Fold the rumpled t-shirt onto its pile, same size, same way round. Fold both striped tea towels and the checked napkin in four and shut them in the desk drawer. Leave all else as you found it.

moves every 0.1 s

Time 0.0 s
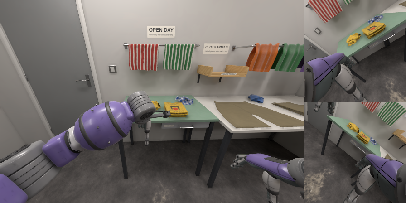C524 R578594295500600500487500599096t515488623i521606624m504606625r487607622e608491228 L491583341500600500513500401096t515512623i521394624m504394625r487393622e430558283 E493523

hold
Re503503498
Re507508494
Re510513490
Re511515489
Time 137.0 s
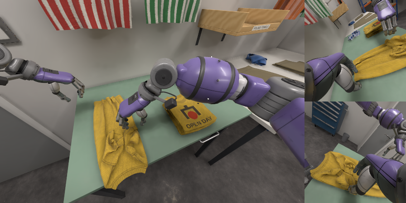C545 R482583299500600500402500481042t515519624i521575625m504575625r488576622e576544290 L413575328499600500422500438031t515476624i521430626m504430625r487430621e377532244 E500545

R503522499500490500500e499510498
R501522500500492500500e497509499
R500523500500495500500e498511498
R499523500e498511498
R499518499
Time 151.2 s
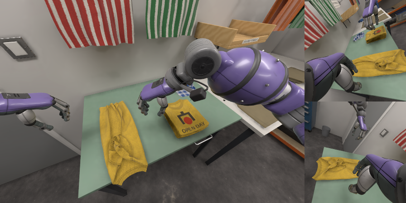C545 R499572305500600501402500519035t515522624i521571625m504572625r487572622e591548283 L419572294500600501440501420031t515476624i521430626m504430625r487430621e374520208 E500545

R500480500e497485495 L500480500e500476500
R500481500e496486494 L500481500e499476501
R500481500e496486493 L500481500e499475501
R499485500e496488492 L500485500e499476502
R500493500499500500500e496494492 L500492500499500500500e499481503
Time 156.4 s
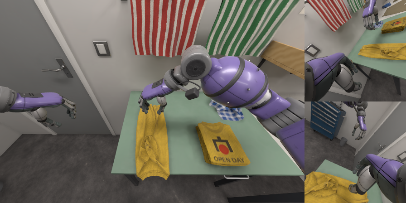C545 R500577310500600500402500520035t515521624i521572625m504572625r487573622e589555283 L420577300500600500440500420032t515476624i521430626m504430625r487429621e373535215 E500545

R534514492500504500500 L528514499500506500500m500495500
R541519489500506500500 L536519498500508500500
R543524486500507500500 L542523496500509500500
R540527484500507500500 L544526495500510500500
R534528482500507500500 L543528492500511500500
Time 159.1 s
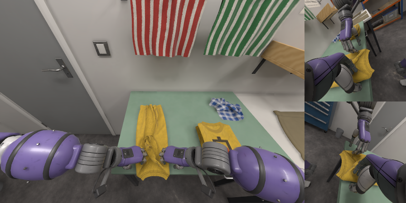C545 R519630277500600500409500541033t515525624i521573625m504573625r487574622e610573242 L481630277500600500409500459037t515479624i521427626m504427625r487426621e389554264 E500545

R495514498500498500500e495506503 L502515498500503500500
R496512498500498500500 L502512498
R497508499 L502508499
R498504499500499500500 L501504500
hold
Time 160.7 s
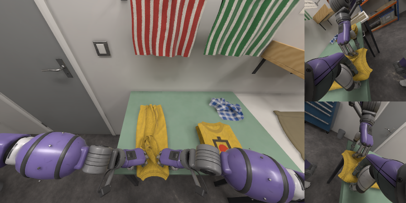C545 R515635277499600501407499538022t515527624i521564626m504565625r487563622e608576243 L483635277501600500407501463021t515472624i521435626m504435625r487436621e391557266 E500545

R499503500t500504500i500494499m500496500r500494500 L501503500t500496500i500506500m500505500r500505500
R499503500t500504500i500494499m500496500r500494500 L501503500t500496500i500506500m500505500r500505500
R499503500t500504500i500494499m500496500r500494500 L501503500t500496500i500506500m500505500r500505500
Rt500504500i500496500m500496500r500494500 L501503500t500496500i500506500m500505500r500505500
R499502500t500504500i500496500m500496500r500494500 Lt500496500i501507500m500505500r500505500
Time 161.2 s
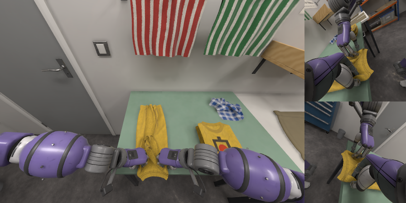C545 R514635277499600500407499538011t515532624i521558625m504559625r487554622e607577244 L485635277501600500407501463009t515466624i520442626m504442625r487443622e393557267 E500545

R499502501t500504500i500496500m500496500r500494499 L500503500t500495500i501507499m500505500r500505500
R499503501t500505500i500495500m500496501r500494499 L501504500t500495500i500508499m500505500r500505500
Rt500505500i500495500m500496501 Lt500494500i500507499m500505500r500505500
Rt500505500i500495500m500496500 Lt500493500i500506499m500505500r500505500
Rt500506500i500494499m500495500 L499503500500499501500t500497499i500502499m500506500r500505500
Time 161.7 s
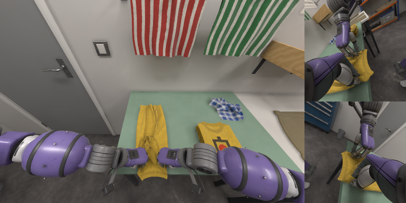C545 R513635278499600501407499538002t515536625i521554626m504554625r487548621e606578244 L485635278501600500407501463002t515465626i521449626m504447626r487450622e393558268 E500545

Rt500507500i500493499m500495500 Lt501482494i499510496m501505498
R501503499t500509499i500498499m500495500 Lt503468486i498517492m501509495
Rt501512497i499493498m501497499 Lt505457479i497522489m501511493
Rt502527490i498486494m501492496
Rt504539481i498479490m501488493 L498503500
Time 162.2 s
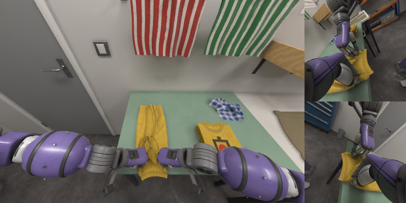C545 R513635278499600501407499538000t514537626i519552626m504552626r487547621e606578244 L485635278500600500407500463000t515464626i521449626m502450625r487453622e393558268 E500545

Rt505541478i498476488m501487493 Lm503510495
Rt506541479
hold
hold
R501500500 L499499500
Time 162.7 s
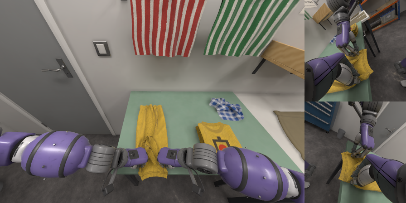C545 R513635278499600501407499538000t516538626i522551626m504552626r487547621e606578244 L485635278500600500407500463000t516463626i522449626m505450625r487453622e393558268 E500545

R501495501 L499495501e500493503
R501490503 L500490503500500499500
R500485505500500501500 L500485505
R500483507i496477489 L500483507500500499500
R500483508501500501500 L500483508
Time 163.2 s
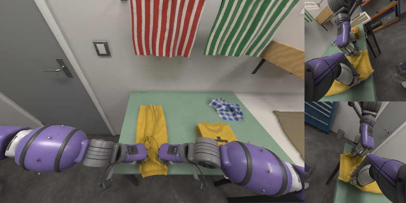C545 R513629280499600500407499538000t516538626i522551626m504553626r487547621e607576246 L485629280501600500407502463000t516463626i522449626m505450625r487453622e392553269 E500545

R501484508 L500484508500500499500
R501484509500500501500 L499484509501500499500
R500485510500500502500 L499485510501500499500
R500485511 L500486511500500499500
R500487512 L500487512500500499500
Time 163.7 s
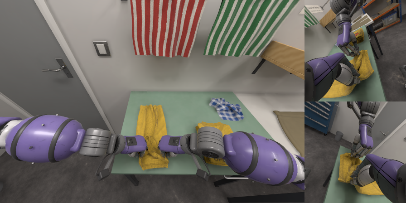C545 R514621285497600501407496538000t516538626i522551626m504553626r487547621e607572250 L485621285503600501407503463000t516463626i522449626m505450625r487453622e391547270 E500545

R500487512501500501500 L500487512500500499500
R500490510 L500490510501500499500
R500493508 L500493508
R500497504 L500497505500500499500
L500499502
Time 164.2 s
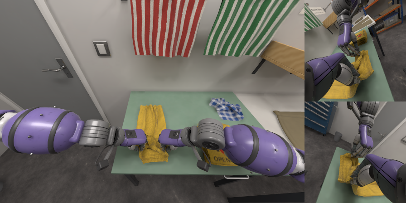C545 R514617289496600502407495538000t516538626i522551626m504553626r487547621e607571252 L485617290505600502407505463000t516463626i522449626m505450625r487453622e391543271 E500545

hold
hold
hold
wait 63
R500499499497500500500 L500499498497500501500
R500498497493500500500 L500498497493500501500e505487509
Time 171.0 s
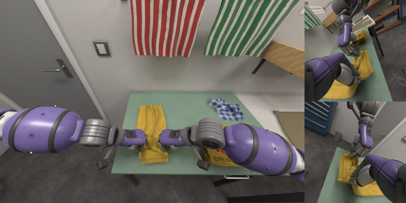C545 R514617289496600499408496538000t516538626i522551626m504553626r487547621e607571253 L485617289504600499407504463000t516463626i522449626m505450625r487453622e391542271 E500545

R500496496488500500500 L500496496488500501500
R500495494485500499500 L500495494485501501500
R500494493484499499500 L500494493484501501500
R499494492483499499500 L500494493484500501500e507488508
R499494492483500499500 L501494492483500501500e503498504
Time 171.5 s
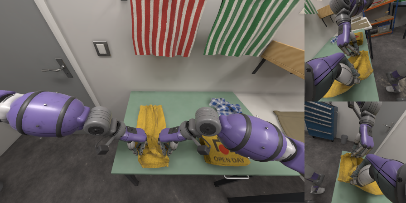C545 R513614284497596472407508537000t516538626i522551626m504553626r487547621e605569258 L485614284503596473407492464000t516463626i522449626m505450625r487453622e395533277 E500545

R500494491484500499500 L501494491483500501500
R500493490483499499500 L500493490483500501500
R500493491484499499500 L500493490483500501500
R499493490484500499500 L500493489483500501500
R499494489484500499500m501489494 L501493489484501501500
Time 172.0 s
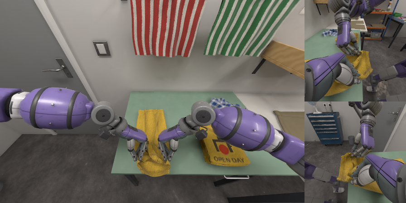C545 R513610278499583445407520532000t515540625i522551626m504550625r487547621e602570262 L485610278501583445407480469000t516463626i522449626m505450625r487453622e397535278 E500545

R500493489483500499500 L501493489484501501500
R500493489483500499500 L500494489483500501500
R500493489484500500500 L500493488483500501500
R500493488484500500500 L500493487483500500500e504505503
R500493486484500500500 L500492487484500500500
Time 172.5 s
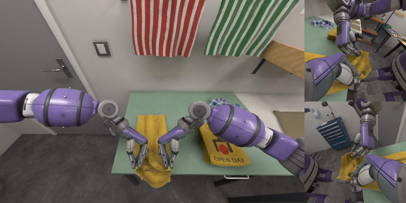C545 R514605272499565424407528525000t516539626i523551626m507551626r487547621e599571264 L485606271500565424407472476000t515463626i522449626m505450625r487453622e399539280 E500545

R500492485483499500500e498501502 L500492486484500500500
R500492485483500500500 L500492485483500500500
R500491485483500500500 L500492485483500500500
R500492484483500500500 L500491483483500501500
R500491484484500500500 L500491483484500501500
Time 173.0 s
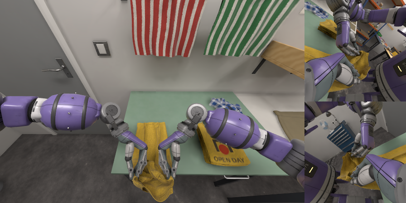C545 R513599262500537407407535514000t516539626i523551626m507551626r487547621e598573263 L485599262499537407407465487000t515463626i522449626m505450625r487453622e400543280 E500545

R500493486487500500500 L500493486487500500500
R500495490491500500500 L500495491491500500500
R500497495495500500500 L500497495495500500500
R500499498 L500499499498500500500
hold
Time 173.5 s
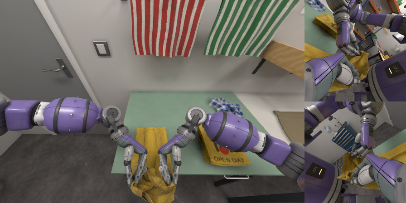C545 R513597258500526403407536510000t516539626i523551626m508551626r487547621e598574262 L485597258500526403407464491000t515463626i522449626m505450625r487453622e400546279 E500545

L500500500
hold
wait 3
R500500506499500500500 L500500506499500500500
R499499513498500500500 L499500513
R499499521497500500500 L499499520497500500500e508499507
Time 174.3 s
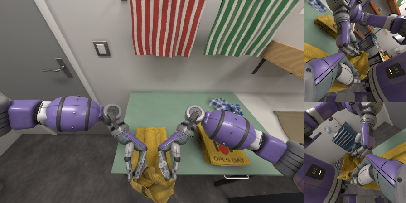C545 R513597261500525403407536510000t516539626i523551626m508551626r487547621e597575263 L485597261500525403407464491000t515463626i522449626m505450625r487453622e401546280 E500545

R499499526497500500500 L499499526496500500500
R499500528497500500500 L499500528496500500500
R498500529496500500500 L499501529497500500500e511512505
R498500529496500500500 L498501528497500500500e511516503
R498502528497500500500 L498502528497500500500e512516504
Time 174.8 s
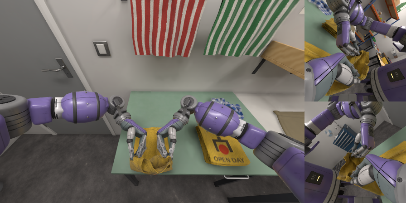C545 R513597277499518402407537507000t516539626i523551626m508551626r487547621e589575271 L484597277500518402407463493000t515463626i522449626m505450625r487453622e406550283 E500545

R498505527498500500500 L499505528497500500500e515516505
R499509527498500500500 L499509528e518517506
R499511527 L499511526498500501500
R499513524499500500500 L499513523
R499511519 L499511519
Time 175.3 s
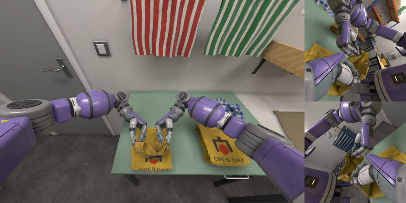C545 R512602291499514401407537506000t516539626i523551626m508551626r487547621e579575278 L483602291500514401407463495000t515463626i522449626m505449625r487453622e416558286 E500545

R500509514499499500500 L500509514499500500500
R500505507 L500505507
hold
hold
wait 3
R500499500 L500499500
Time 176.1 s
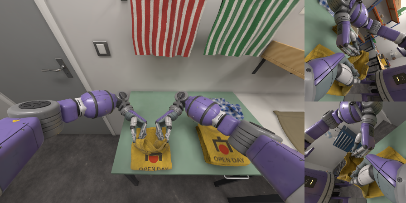C545 R512604293500514401407537505000t516539626i523551626m508551626r487547621e574575280 L483604293500514401407463495000t515463626i522449626m505449625r487453622e420559288 E500545

hold
R500499500e506503502 L500498500e496501502
R500499500e508507503 Le493504503
Re510512503 Le490508503
Re510513503 L500498501e490509503
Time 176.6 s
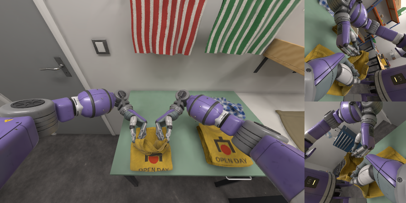C545 R512599291500514401407537505000t516539626i523551626m508551626r487547621e577574279 L483599291500514401407463495000t515463626i522449626m505449625r487453622e417557287 E500545

Re509516503 Le489511503
Re509517504 Le489511503
Re509518504 Le489512503
Re508517504 Le490513503
Re507517504 Le492513502
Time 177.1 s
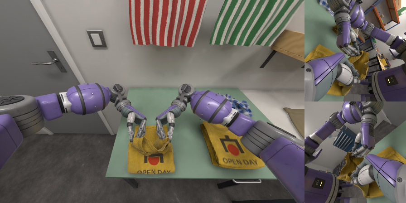C545 R512588287500514401407537505000t516539626i523551626m508551626r487547621e581571277 L483588287500514401407463495000t515463626i522449626m505449625r487453622e411552284 E500545

Re506516504 L500500500e493512502
R500500500e505514503 Le494511502
Re504512503 Le495510502
R500500500e503510503 L500500500e497508501
R500501500e502509502 Le498507501
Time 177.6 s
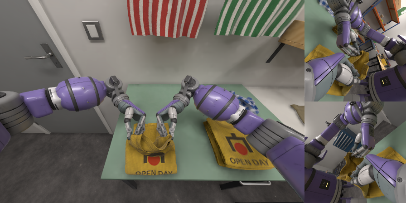C545 R512578285500514401407537505000t516539626i523551626m508551626r487547621e584569277 L483578285500514401407463495000t515463626i522449626m505449625r487453622e408548282 E500545

Re501506501 L500501500
R500501500
R500501500
hold
hold
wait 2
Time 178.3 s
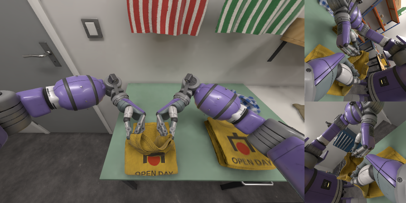C545 R512576284500514401407537505000t516539626i523551626m508551626r487547621e584568276 L483576284500514401407463495000t515463626i522449626m505449625r487453622e408547282 E500545

hold
R500503504 L500502504
R500506508 L500505508
R500509514 L500509513
R500511517 L500512517
R500513518 L500513519
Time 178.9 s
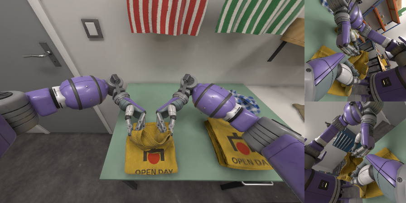C545 R512579289500514401407537505000t516539626i523551626m508551626r487547621e580568279 L483579288500514401407463495000t515463626i522449626m505449625r487453622e412549284 E500545

R499514518500501500500 L500514518
R499515517 L500515517500501500500
R500515517 L500515517
R500515516 L500515516
R500516516 L500516516501500500500
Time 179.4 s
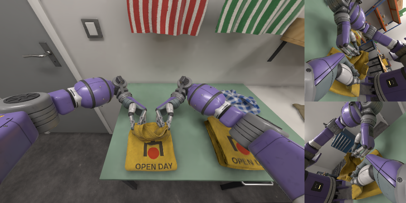C545 R512587299499514401407537506000t516539626i523551626m508551626r487547621e572568282 L483587299499513401407463496000t515463626i522449626m505450625r487453622e421553288 E500545

R500517515501500499500 L500517515
R500516515502500499500 L500516515502500500500
R500517515502500500500 L500517514
R500517513502500500500 L500517513502500500500
R500514510502500500500 L500515510
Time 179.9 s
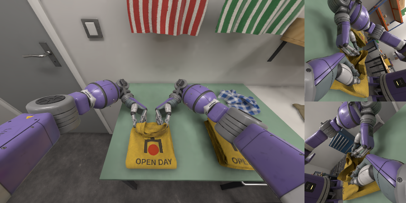C545 R512596307499516401407537507000t516539626i523551626m508551626r487547621e561567287 L483596307500516401407463494000t515463626i522449626m505450625r487453622e434557290 E500545

R500510507 L500511507502501500500
R500506504 L501506504
hold
L500500500
hold
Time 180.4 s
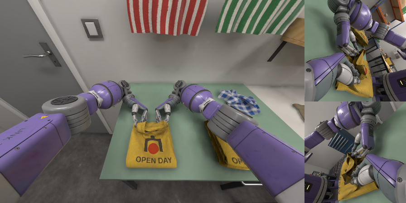C545 R512599309499517401407537507000t516539626i523551626m508551626r487547621e557566288 L483599309499518402407463494000t515463626i522449626m505449625r487453622e440558291 E500545

hold
hold
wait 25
R501500500501500500500t503533484i496482492m497492495r500503501 L499500500t504466484i497518492m499506496r500496500
Rt501510494i498500498m498504498r499512502 Lt501488494i499500498m499493499r499486502
R502500501t500486499i500518500m498517500r500521501 L498500501501500500500t500512498i499481500m499478501r499476501
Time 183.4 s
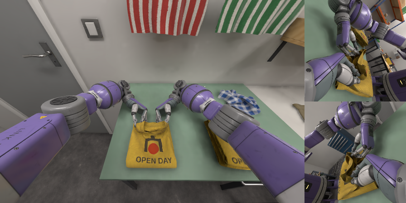C545 R512599309499518402407537508000t515540625i523552626m505552625r487551622e558566288 L483599309499518402407463494000t515463625i523448626m504447625r487449622e439558291 E500545

R502500501501500500500t500477500i499521500m499521501r500522500 L498500501t499520499i499478500m500481500r500476500
R502500501t501472500i498520499m499519500r501515499 L498500501t500525500i499480499m500484500r501484499
R502500501t500485500i498513499m499512499r501510499 L499500501501500500500t500514500i499488499m500491499r501491499
R502500501t500496499i499506499m500506499r500506499 L499500501t500504500m500495500
R502500500501500500500t500501500i500502500r500504500 L498500501i500498500
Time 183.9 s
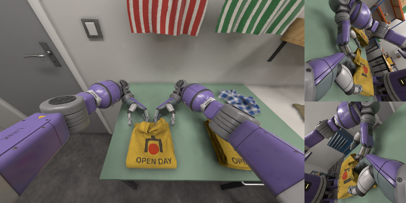C545 R513599309499519402407537508045t515516624i521577625m504576625r488576621e558565288 L482599309499519402407463494045t515484624i520424625m504424625r488424622e439558291 E500545

R502500500 L498500501501500500500
R502501501501500500500
R502500501 L499500501
R502500501
L499500500501500500500
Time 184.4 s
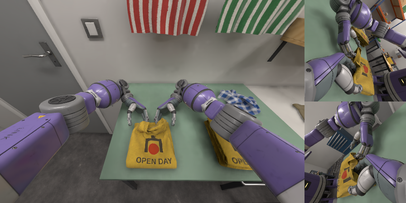C545 R514599309499520402407537509044t515517624i521576625m504577625r488577622e559565288 L482599310499520402407464493044t515483624i521424625m504424625r488423622e438558291 E500545

hold
hold
hold
R501500502503500500500 L499500503502500500500
R502499505507500500500 L498499505506500500500
R504498509510500500500 L497498508510500500500e490488502
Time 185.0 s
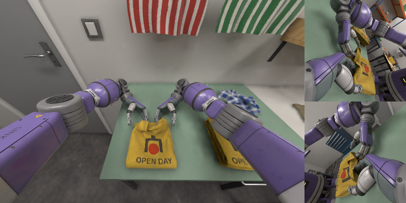C545 R515599310499525403407536510044t515517624i521576625m504577625r488577622e560564288 L481599311499525403407464492044t515483624i521424625m504424625r488423622e437557291 E500545

R505497510512500500500 L495498510512500500500e487486502
R506497511513500500500 L494497512513500500500
R507497512514500499500 L493497512514500500500
R507496512514500500500e514489501 L493496512514500500500
R508496512514500500500 L492496512514499500500
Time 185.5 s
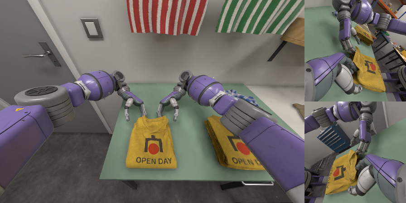C545 R518599317499547412407533518044t515517624i521576625m504577625r488577622e566560288 L478599317499547412407467484044t515483624i521424625m504424625r488423622e430550292 E500545

R509495513513500500500 L491495514513499499500
R510496513513500500500 L490496514513500499500
R511495511514500500500 L489494512514500500500
R511494508514500500500 L490494508514500500500
R510492505514500500500 L490493504514500500500
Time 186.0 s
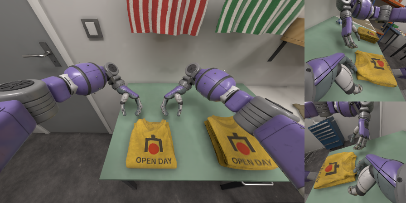C545 R523597323500566424408528525044t515517624i521576625m504577625r488577622e575557287 L473597323500566425407472476044t515483624i521424625m504424625r488423622e421544290 E500545

R509492501513500500500 L491493500513500500500
R509492499513500500500 L491491498513500500500e472486487
R508491498513500500500 L492490497513500500500e473485486
R508489497513500500500 L492489496514500500500
R508489495513500500500 L492489495513500500500
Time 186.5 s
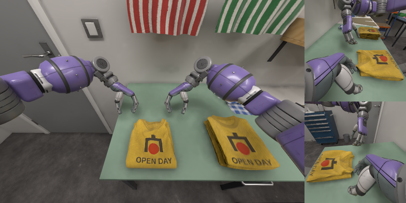C545 R527593324500582443408522531044t515517624i521576625m504577625r488577622e587556281 L469593324499582443407479470044t515483624i521424625m504424625r488423622e407538283 E500545

R508488494513500500500 L492488494513500499500
R508487493513500500500 L492487493513500499500
R507485491513500500500 L492486492513500500500
R507485489513500500500 L493485491513500500500
R506488490511500500500 L494487492510500500500
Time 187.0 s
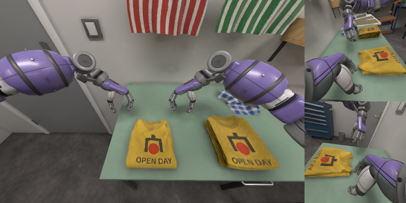C545 R532586320500595468408513536044t515517624i521576625m504577625r488577622e599553273 L464586321500595468407488465044t515483624i521424625m504424625r488423622e395533273 E500545

R504492492507500500500 L496491493507500500500
R502496496503500500500 L498495496504500500500
hold
hold
hold
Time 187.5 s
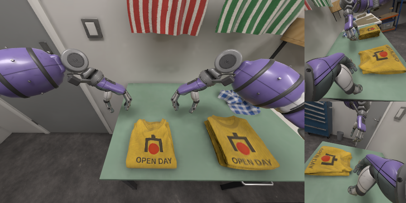C545 R533584319500596474408510537044t515517624i521576625m504577625r488577622e602552270 L463584319500597474407490464044t515483624i521424625m504424625r488423622e391532270 E500545

R497501496502498501500e503498498 L503501496501501499500
R493502491503497502500 L507503491503503498500e497499497
R489504485505495502500 L510505485505505498500
R487507482506494502500 L513507482506506498500
R486509481507493503500 L514509481506507497500
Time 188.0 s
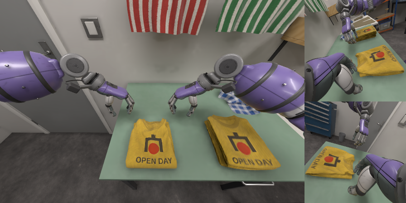C545 R529585313499598481405505531044t515517624i521576625m504577625r488577622e604553268 L467585314501598481405495470044t515483624i521424625m504424625r488423622e390532268 E500545

R486512481507493504500 L514511481507507496500
R487513482507492504500 L513513482508508496500
R488515483508491504500 L513515482508508496500
R489517485509491504500 L511517485508509496500
R490519487508492503500 L510519487509509496500
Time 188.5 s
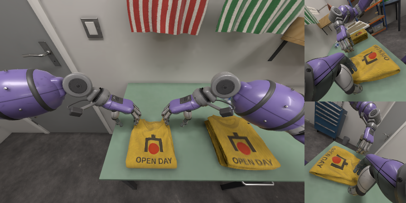C545 R522592305494600495402495517044t515517624i521576625m504577625r488577622e606558262 L474592305506600494401505484044t515483624i521424625m504424625r488423622e387536264 E500545

R491522491506494503500 L508521491507507497500
R493523494504496502500e500507493 L506523494504504498500e502508500
R495525497502498501500 L504525496e503507502
R496524498 L503525497
R498521499 L502521499
